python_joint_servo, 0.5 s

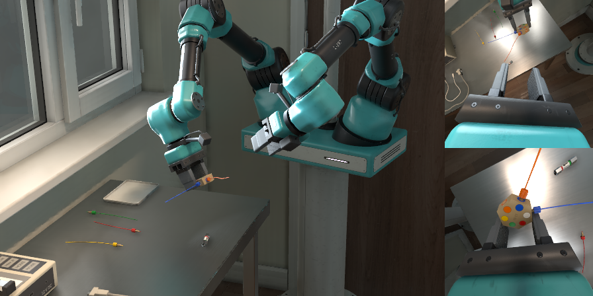R joints -15 55 79 12 44 -86, 705 -7 876, 0 48 -88, 100 4 2, 44. L joints 3 44 66 31 73 48, 723 213 1025, 1 -77 -64, -87 31 -39, 38. Camera 2128 1089 1611, -77 -55 -34, -57 82 -2
right.servo_j([-0.268, 0.967, 1.376, 0.211, 0.773, -1.499])
right.gripper.move(0.044)
left.servo_j([0.044, 0.772, 1.160, 0.549, 1.267, 0.831])
left.gripper.move(0.038)

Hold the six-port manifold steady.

right.servo_j([-0.223, 0.959, 1.318, 0.428, 0.845, -2.118])
right.gripper.move(0.034)
left.servo_j([0.010, 0.807, 1.213, 0.570, 1.176, 0.809])
